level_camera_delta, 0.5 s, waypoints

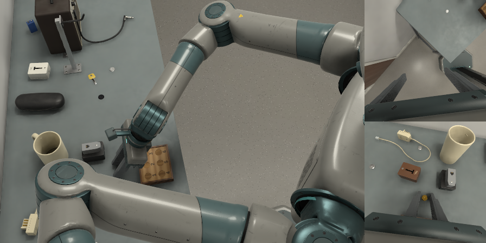R -207 1071 526, -45 89 -8, -19 0 98, 30. L -67 811 -17, 0 100 0, 47 0 88, 128. Base. Camera 1909, -1 84 54, 100 1 0

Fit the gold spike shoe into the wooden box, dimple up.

R500502500 L500500500500500500500 B500500500
